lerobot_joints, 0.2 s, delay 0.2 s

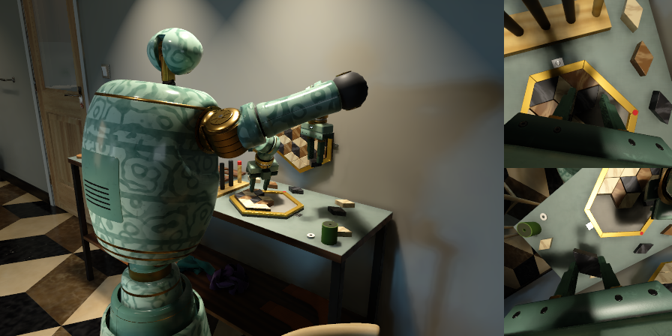R joints 134 49 -119 106 -101 96 -139, 503 -259 967, 0 0 -100, 34 94 0, 37. L joints 96 -5 -104 78 112 -115 4, 500 -19 805, 18 33 -93, 87 -49 0, 45. Torso joints 235. Base. Camera -583 -883 1305, 74 61 -29, 64 -77 0
{"right_j1.pos": 133.5, "right_j2.pos": 48.8, "right_j3.pos": -119.5, "right_j4.pos": 105.6, "right_j5.pos": -101.1, "right_j6.pos": 95.9, "right_j7.pos": -139.3, "right_grip.pos": 34, "left_j1.pos": 96.0, "left_j2.pos": -4.8, "left_j3.pos": -103.8, "left_j4.pos": 78.0, "left_j5.pos": 111.9, "left_j6.pos": -115.1, "left_j7.pos": 4.2, "left_grip.pos": 41, "t1.pos": 235.4, "forward.pos": 0.0, "left.pos": 0.0, "turn_left.pos": 0.0}

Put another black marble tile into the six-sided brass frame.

{"right_j1.pos": 131.4, "right_j2.pos": 47.5, "right_j3.pos": -118.4, "right_j4.pos": 109.7, "right_j5.pos": -101.8, "right_j6.pos": 93.2, "right_j7.pos": -135.9, "right_grip.pos": 27, "left_j1.pos": 95.5, "left_j2.pos": -2.9, "left_j3.pos": -99.6, "left_j4.pos": 69.8, "left_j5.pos": 107.7, "left_j6.pos": -114.3, "left_j7.pos": -11.2, "left_grip.pos": 56, "t1.pos": 235.4, "forward.pos": 0.0, "left.pos": 0.0, "turn_left.pos": 0.0}
